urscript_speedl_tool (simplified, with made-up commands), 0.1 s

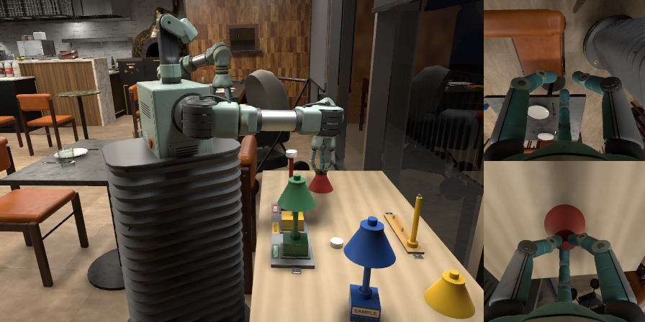R 301 476 1274, 0 100 0, -74 0 68, 12, tips 0 -12 146, 13 7 146, -13 7 146. L -93 270 1602, 0 100 0, 41 0 -91, 29, tips 0 23 146, 20 -11 146, -19 -11 146. Base. Camera 559, -1 32 95, 100 3 0

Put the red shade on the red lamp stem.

right: speedl(in_tool([0.007, -0.001, -0.072, 0.00, 0.00, 0.00]), a=5)
right: rq_move(254)
right: set_thumb([0.000, 0.000, 0.000])
right: set_index([0.000, 0.000, 0.000])
right: set_middle([0.000, 0.000, 0.000])
left: speedl(in_tool([0.000, 0.000, 0.000, 0.00, 0.00, 0.00]), a=5)
left: rq_move(203)
left: set_thumb([0.000, 0.000, 0.000])
left: set_index([0.000, 0.000, 0.000])
left: set_middle([0.000, 0.000, 0.000])
set_base([0.000, 0.000, 0.00])
